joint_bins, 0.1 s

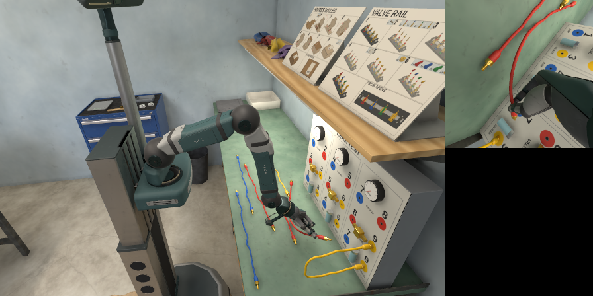R joints 10 61 109 -42 -93, 637 -137 83, 54 -71 -46, 58 71 -40, 0, tips 16 34 125, 17 52 126, 7 45 62. Torso joints 780. Base. Camera 264 -769 909, 3 86 -52, 100 -7 -6

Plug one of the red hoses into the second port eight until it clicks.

129 119 131 143 102 0 128 129 127 128 127 127 128 128 128 128 128 128 128
